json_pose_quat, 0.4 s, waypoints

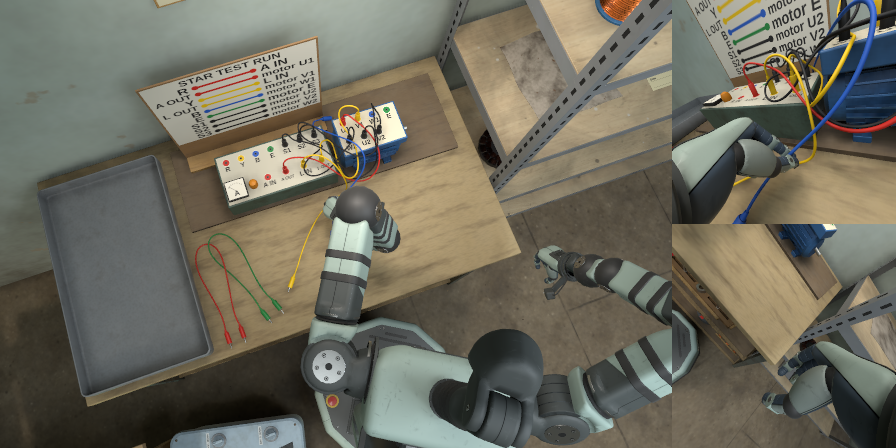R 382 -257 971, -29 -16 -94, 80 49 -34, 17, tips 12 19 104, 13 60 105, 6 36 62, -8 34 55. L 495 274 870, 53 -6 -85, -25 -96 -9, 0, tips 12 -36 105, 14 -43 105, 5 -37 52, -8 -37 47. Base. Camera 92 201 2268, 23 5 -97, 20 -98 0
{"right": {"position": [0.382, -0.257, 0.971], "rotation": [0.088, -0.482, -0.860, 0.145], "gripper": 0.017, "thumb": [0.012, 0.019, 0.104], "index": [0.013, 0.060, 0.105], "middle": [0.006, 0.036, 0.062], "ring": [-0.008, 0.034, 0.055]}, "left": {"position": [0.495, 0.274, 0.870], "rotation": [0.009, -0.952, 0.133, -0.275], "gripper": 0.000, "thumb": [0.012, -0.036, 0.105], "index": [0.014, -0.043, 0.105], "middle": [0.005, -0.037, 0.052], "ring": [-0.008, -0.037, 0.047]}, "base": [0.000, 0.000, 0.000]}

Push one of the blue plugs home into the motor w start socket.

{"right": {"gripper": 0.016}, "left": {"position": [0.490, 0.270, 0.938], "rotation": [0.047, -0.951, 0.149, -0.268], "gripper": 0.001, "thumb": [0.014, -0.049, 0.100], "index": [0.016, -0.031, 0.100], "ring": [-0.008, -0.036, 0.048]}}
